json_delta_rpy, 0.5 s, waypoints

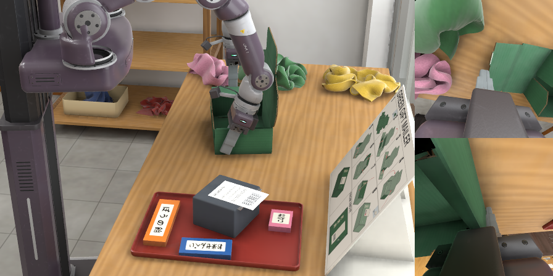R 397 -116 21, -38 0 -92, -1 -100 1, 13. L 449 272 48, 0 -5 -100, -1 -100 5, 0. Base. Camera 262 -1771 896, 5 89 -45, 100 -5 0

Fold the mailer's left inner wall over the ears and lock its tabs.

{"right": {"position": {"x": -4.9, "y": 0.1, "z": -6.7}, "rotation": {"roll": 0.2, "pitch": 3.9, "yaw": 0.3}, "grip": 0.04}, "left": {"position": {"x": 1.0, "y": -8.1, "z": 18.5}, "rotation": {"roll": -4.4, "pitch": 0.0, "yaw": 0.0}, "grip": 0.02}, "base": {"forward": -0.1, "left": 0.0, "turn_left": 0.0}}
